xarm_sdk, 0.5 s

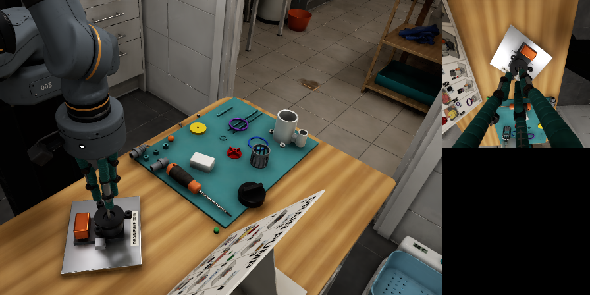R 443 -80 130, 0 1 -100, -77 -63 -1, 21. Base. Camera 883 -309 672, -47 60 -65, 74 67 8
arm.set_servo_cartesian([442.8, -80.0, 129.6, -179.7, 0.5, -50.8])
arm.set_gripper_position(136)
base.move(0.0, 0.0, 0.0)

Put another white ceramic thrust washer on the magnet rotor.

arm.set_servo_cartesian([443.9, -81.2, 121.3, -180.1, -0.2, -49.8])
arm.set_gripper_position(121)
base.move(0.0, -0.2, 0.0)
